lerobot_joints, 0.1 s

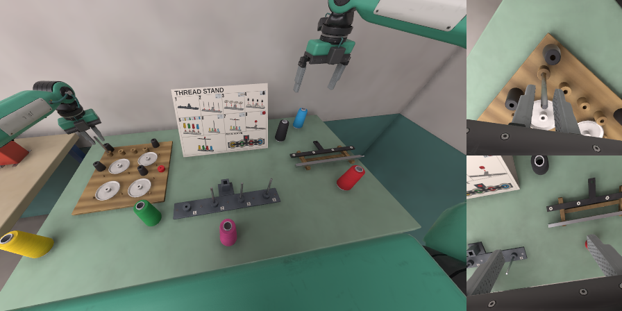R joints 131 52 -116 92 114 -97 36, 585 -351 1102, 0 0 -100, 0 -100 0, 110. L joints 89 49 -89 61 -90 89 -138, 719 484 874, 1 -1 -100, 51 -86 1, 24. Torso joints 533. Base. Camera 134 -12 1323, 66 -11 -74, -16 -99 0
{"right_j1.pos": 131.0, "right_j2.pos": 51.6, "right_j3.pos": -115.6, "right_j4.pos": 91.9, "right_j5.pos": 114.4, "right_j6.pos": -97.0, "right_j7.pos": 36.2, "right_grip.pos": 100, "left_j1.pos": 88.9, "left_j2.pos": 49.2, "left_j3.pos": -89.4, "left_j4.pos": 60.8, "left_j5.pos": -90.3, "left_j6.pos": 88.7, "left_j7.pos": -138.0, "left_grip.pos": 22, "t1.pos": 533.5, "forward.pos": 0.0, "left.pos": 0.0, "turn_left.pos": 0.0}

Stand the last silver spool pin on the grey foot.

{"right_j1.pos": 131.0, "right_j2.pos": 51.6, "right_j3.pos": -115.6, "right_j4.pos": 91.9, "right_j5.pos": 114.4, "right_j6.pos": -97.0, "right_j7.pos": 36.2, "right_grip.pos": 100, "left_j1.pos": 89.0, "left_j2.pos": 49.1, "left_j3.pos": -89.4, "left_j4.pos": 60.6, "left_j5.pos": -90.3, "left_j6.pos": 88.9, "left_j7.pos": -138.1, "left_grip.pos": 0, "t1.pos": 533.5, "forward.pos": 0.0, "left.pos": 0.0, "turn_left.pos": 0.0}
